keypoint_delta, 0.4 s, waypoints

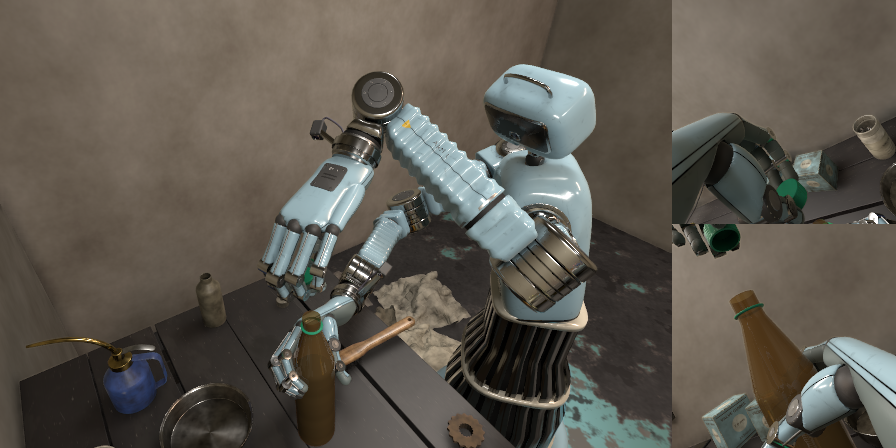R -16 568 406, 34 33 -88, -87 -24 -43, 60, tips 16 53 129, 25 129 127, 7 129 128, -12 130 123, -27 128 106. L -42 367 422, 3 100 -3, 56 1 83, 28, tips 16 -66 127, 25 -110 128, 6 -111 128, -11 -105 122, -28 -107 106. Camera 730, 0 56 83, 100 -1 0

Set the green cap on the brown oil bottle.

R500500500486496494512503507t500508500i499491500m500496500r500497500l500500500 L512533494483499509508500507t500499500i500501500m500500500r500500500l500500500
